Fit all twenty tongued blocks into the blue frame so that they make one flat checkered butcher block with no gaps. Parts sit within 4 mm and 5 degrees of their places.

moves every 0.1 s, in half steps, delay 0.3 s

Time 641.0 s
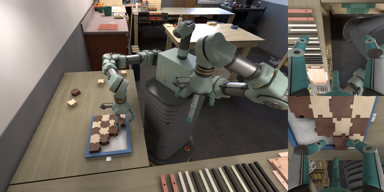C540 R475659386500600500537500593062t500461647i534519646m466519647e454605453 L553603361500600500438500578142t500582647i571459647m429459647e614574348

R498524506
R500528506i500501501
R500526506
R500522504
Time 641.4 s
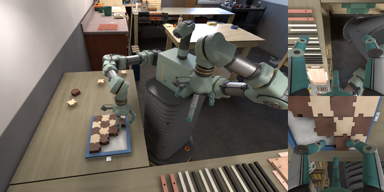C540 R476661385500600500537500593062t500461647i534519646m466519647e454607452 L552603361500600500438500578142t500582647i571459647m429459647e614574348

Ri502501502
Ri502502503
Ri503503504
hold
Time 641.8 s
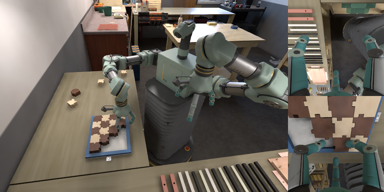C540 R475663386499600501537500593060t500461647i532518644m466519647e454608452 L553603362500600500438500578142t500582647i571459647m429459647e614574348

Ri504503505
hold
R502512502
R502498502i505504504
R500484506i505504504
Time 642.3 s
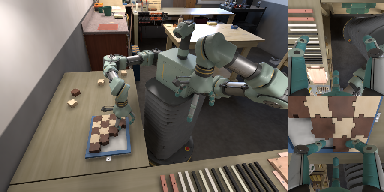C540 R475663386498600501537499593061t500461647i532519645m466519647e454608452 L553603361500600500438500578142t500582647i571459647m429459647e614574348

R499470512i505504503
R496464534i505503502
R494464562i499499499e467494548
R488474595498502500500i497498498e451502573
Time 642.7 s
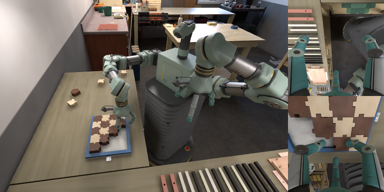C540 R475663385499600502537499593062t500461647i533519648m466519647e455607452 L552603361500600500438500578142t500582647i571459647m429459647e614574348

R481486627i497498497e439508600
R478494651
R477498665500502500500
R476498671
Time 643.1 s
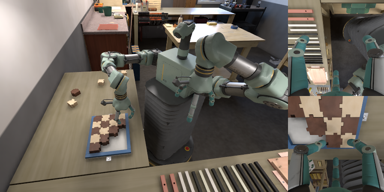C540 R474657394500600500537500593063t500461647i535521648m466519647e449605459 L553603361500600500438500578142t500582647i571459647m429459647e614574348

R476498671502504498500
R479500667
R479506657502504498500
R483516631
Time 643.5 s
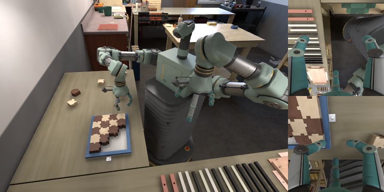C540 R470657420499600499539501592062t500461647i534520646m466519647e439607482 L552603361500600500438500578142t500582647i571459647m429459647e614574348

R487524599
R492524562
R496518532
R499510512
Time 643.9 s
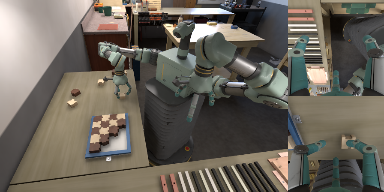C540 R467658444500600499540501592062t500461647i534520646m466519647e435609509 L552603361500600500438500578142t500582647i571459647m429459647e614574348

hold
hold
hold
hold
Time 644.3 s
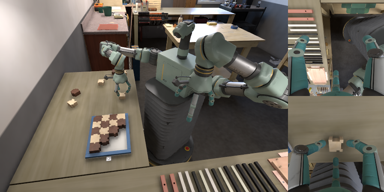C540 R465662454500600500541500591062t500461647i534520646m466519647e435611517 L552603362500600500438500578142t500582647i571459647m429459647e614574348

hold
hold
R502498500
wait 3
R502502502
R502508502
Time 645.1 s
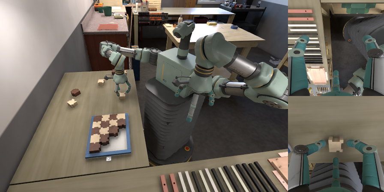C540 R465662454500600500540500591062t500461647i534520646m466519647e435612517 L552603361500600500438500578142t500582647i571459647m429459647e614574348

R502518502
R502526502
R502526502
R500518502
R500508502
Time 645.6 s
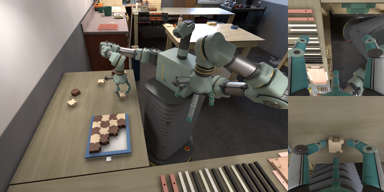C540 R465664454500600500540500591062t500461647i534520646m466519647e434612517 L552603361500600500438500578142t500582647i571459647m429459647e614574348

hold
hold
Rt500505500i497498500m504498500
Rt500512500i490494500m511494500
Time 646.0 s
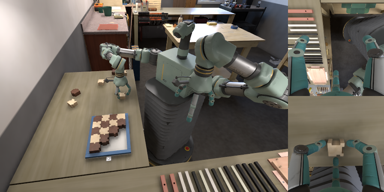C540 R465667454500600500541500591062t500461647i534520646m466519647e434615517 L552603361500600500438500578142t500582647i571459647m429459647e614574348

Rt500512500i490494500m511494500
Rt500510500i493496500m511494500
Rt500503498i496497498m504498498
Rt500507497i490493496m509495496
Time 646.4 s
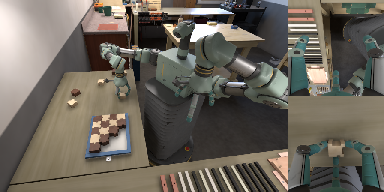C540 R465668454500600500540500591050t500468647i530518647m472516647e434615517 L552603361500600500438500578142t500582647i571459647m429459647e614574348

Rt500512495i484490493m514491493
hold
hold
Ri486490495m513493495
hold
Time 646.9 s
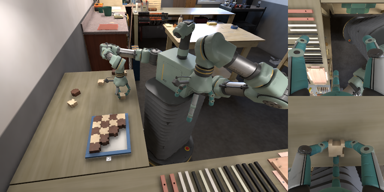C540 R465668454500600500541500591048t500469647i529517647m473515647e434615517 L552603361500600500438500578142t500582647i571459647m429459647e614574348

hold
R502488502
R502474502
R502446502
R502426502
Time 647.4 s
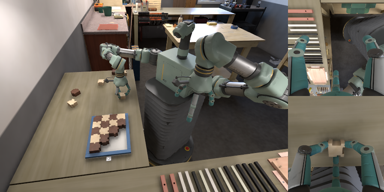C540 R465668454500600500540500591047t500469647i529517646m474515646e434615517 L552603361500600500438500578142t500582647i571459647m429459647e614574348

R502428500
R502446502
R502470502
R500486502
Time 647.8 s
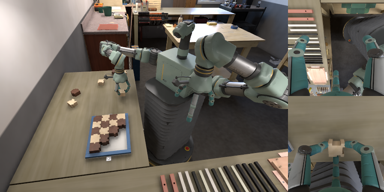C540 R465659454500600500541500591047t500469647i529517646m474515646e435611517 L552603361500600500438500578142t500582647i571459647m429459647e614574348

hold
hold
R502498502
hold
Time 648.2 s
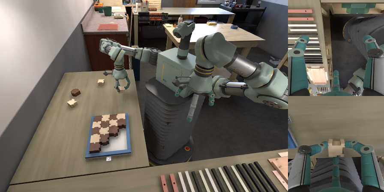C540 R465654454500600500541500591047t500469647i529517646m474515646e435606517 L552603361500600500438500578142t500582647i571459647m429459647e614574348

B502502505
B506508519
B511515537
Ri486489495 B514521550
B515522553
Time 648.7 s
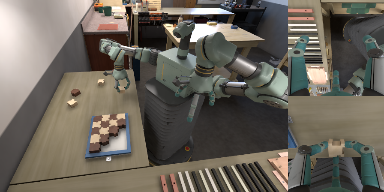C540 R465654453500600500540500592047t500469647i529517646m474515646e435606516 L553603361500600500437500578142t500582647i571459647m429459647e615574348

B513519545
B508512528
hold
hold
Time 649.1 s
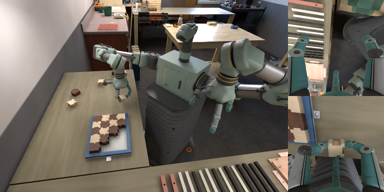C540 R469654431500600500528500596047t500469647i529517646m474515646e431606489 L567604351500600500428500570142t500582647i571459647m429459647e631574346

R495498510498502500500
hold
hold
hold
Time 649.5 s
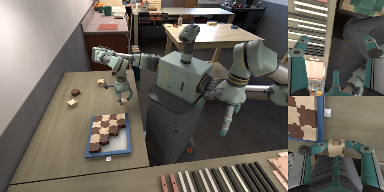C540 R471654424500600500524500597047t500469647i529517647m474515646e431606480 L574603349500600500425500566142t500582647i571459647m429459647e637574346

hold
hold
hold
hold
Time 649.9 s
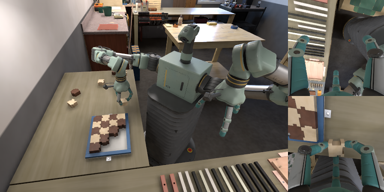C540 R471654423500600500524500597047t500469647i529517647m474515646e431606479 L574604347500600500425500566142t500582647i571459647m429459647e637574346

hold
hold
R500498494
R497498484
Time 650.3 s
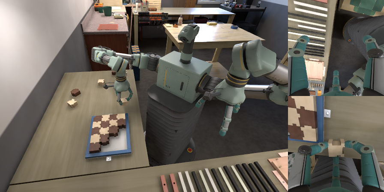C540 R471654423500600500524500597047t500469647i529517647m474515646e431606479 L574603348500600500425500566142t500582647i571459647m429459647e637574346

R489498453500502500500
R481498421500504500500
R472496382500506500500
R468498357500508500500
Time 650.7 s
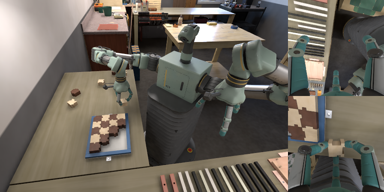C540 R471654422500600500524500597047t500469647i529517647m474515646e431606479 L574603348500600500425500566142t500582647i571459647m429459647e637574346

R463496341500508502500
R463498337498508502500t501513495m511492495
R461496337498508502500
R463498339498508502500
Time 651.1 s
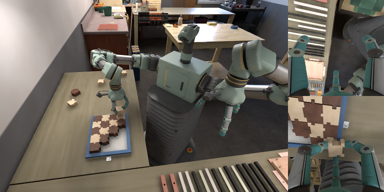C540 R466654402501600501528499596047t500469647i529517647m474515646e433605466 L574603348500600500425500566142t500582647i571459647m429459647e637574346

R462500347498508502500
R465502359498506502500
R472508384498506502500
R480514412
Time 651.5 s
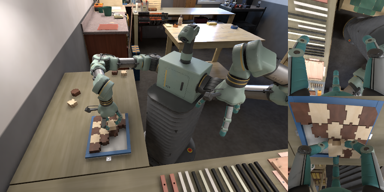C540 R460654373500600501532499595047t500469646i529517647m474515646e442603444 L574603348500600500425500566142t500582647i571459647m429459647e637574346

R488514447
R494510476
R496504494
Rt501512496i485489494m511493496
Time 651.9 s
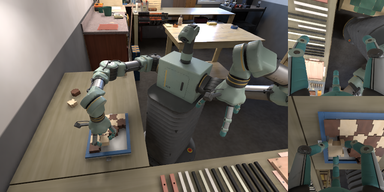C540 R455656354500600501535499594047t500469646i529517647m474515646e456603425 L574603347500600500425500566142t500582647i571459647m429459647e637574346

hold
R502498504498500500500
hold
hold
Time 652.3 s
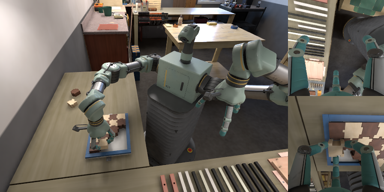C540 R454657352500600501535500594047t500469646i529517646m474515646e459604422 L574603348500600500425500566142t500582647i571459647m429459647e637574346

hold
hold
hold
hold
hold
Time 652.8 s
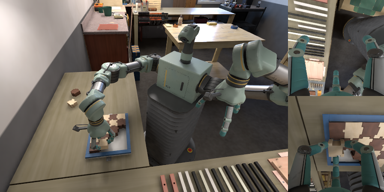C540 R454657352500600500535500594047t500469646i529517646m474515646e459604422 L574603348500600500425500566142t500582647i571459647m429459647e637574346

R500498506500502500500t501513496m510493497
hold
hold
R500500504
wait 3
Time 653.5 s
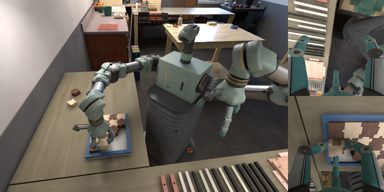C540 R454658352500600500536500593047t500469647i529517646m473515647e458604422 L574603348500600500425500566142t500582647i571459647m429459647e637574346

R500498504502498500500
R500500504
R500502504500498498500
R500504504
R500506504
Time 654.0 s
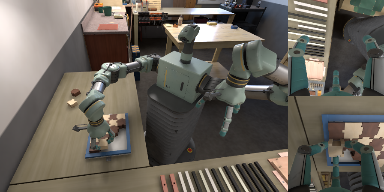C540 R454658352500600501536499593047t500469647i529517646m473515647e459604422 L574603348500600500425500566142t500582647i571459647m429459647e637574346

R500506504500500500500
hold
hold
hold
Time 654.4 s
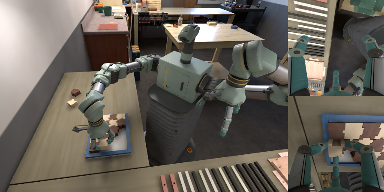C540 R454659352501600501535499594047t500469647i529517646m473515647e459605422 L574603348500600500425500566142t500582647i571459647m429459647e637574346

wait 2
R502502504
R500506504
R500512504t501512496i486488494m511494496
R500516504500502500500
R500520504
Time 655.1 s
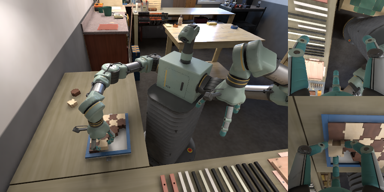C540 R454659352500600501535499594047t500469647i529517646m473515647e459605422 L574603348500600500425500566142t500582647i571459647m429459647e637574346

R500520504
R500518504
R500514504
R500514504
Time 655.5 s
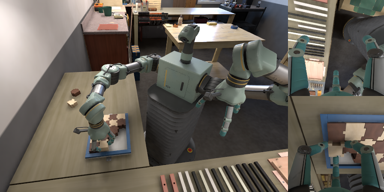C540 R454662352500600501536499593047t500469646i529517646m473515647e458607422 L574603348500600500425500566142t500582647i571459647m429459647e637574346

hold
Rt501513496i487489496
hold
hold
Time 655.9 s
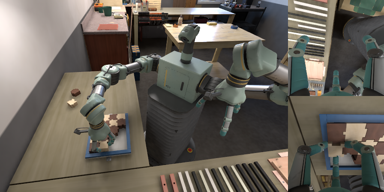C540 R454663352500600501536499593047t500469647i529517645m473515646e458608422 L574603348500600500425500566142t500582647i571459647m429459647e637574346

R500506502t500506498i493494498m505497498
R498500502t500499500i499500500m501500500
R498498502t500499500i501501500m499501500
R500496502t500498500i502501500m498501500
R500490504t500497500i504501501m497502500
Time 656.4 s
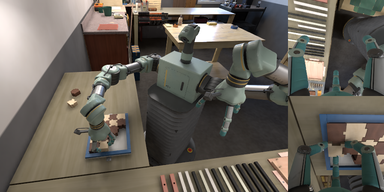C540 R454663352499600501536499593048t500468647i529517645m473515646e458608422 L574603348500600500425500566142t500582647i571459647m429459647e637574346

R500482504498500500500t500494500i506502501m494504500
R502476502i507503501m495503500
R506474496i502501501m497502500
R517480483498500500500
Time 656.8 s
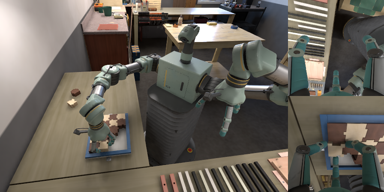C540 R454663352500600501536499593054t500465647i531518646m470516647e459608422 L574603348500600500425500566142t500582647i571459647m429459647e637574346

R524488472i498499500m500501500
R526494468
R522498473
R515502485
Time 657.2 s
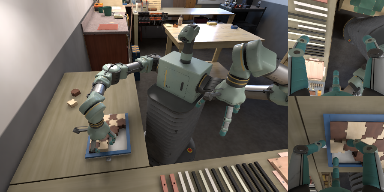C540 R455659350500600500536500593063t500461647i535520647m466519647e460605421 L574603348500600500425500566142t500582647i571459647m429459647e637574346

R506508496
R500512504
R500518506
R500522506
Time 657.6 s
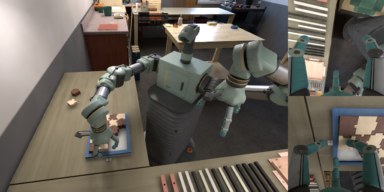C540 R459659345500600500536500593062t500461647i534519646m466519647e467606415 L574603348500600500425500566142t500582647i571459647m429459647e637574346

R500528506
R500526506
R500520504i501500501
R502520504
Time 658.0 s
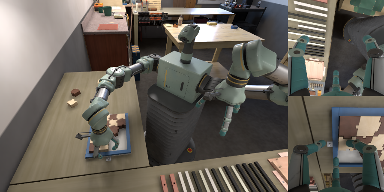C540 R459662345500600500536500593062t500461647i533519646m466520647e466607415 L574603348500600500425500566142t500582647i571459647m429459647e637574346

Ri502501503
Ri502502503
Ri503502504
Ri503503504
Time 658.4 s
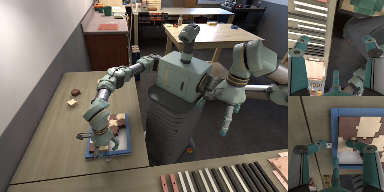C540 R458663345499600501536500593061t500461647i533518644m466520647e466608415 L574603348500600500425500566142t500582647i571459647m429459647e637574346

hold
R502510502i504503505
R500496502
R498482506496502496500i504504504
R491470513496508498500i504504503
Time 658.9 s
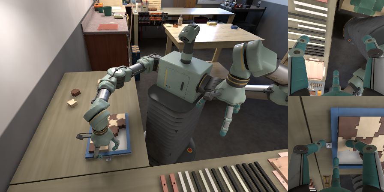C540 R458663346498600501536499593061t500461647i532518645m466520647e466608415 L574603348500600500425500566142t500582647i571459647m429459647e637574346

R473464536496524498500i504504501
R451464565498546498500i500500498e440488554
R430476591500568498500i498498497e418502581
R412486610500582500500
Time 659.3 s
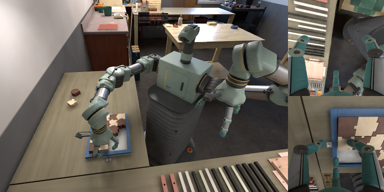C540 R458661346499600501538500592064t500461647i536521650m466520647e465607416 L574604347500600500425500566142t500582647i571459647m429459647e637574346

R404494620500590500500
R401498624500594500500
R401498624500594500500
R401498624500594500500
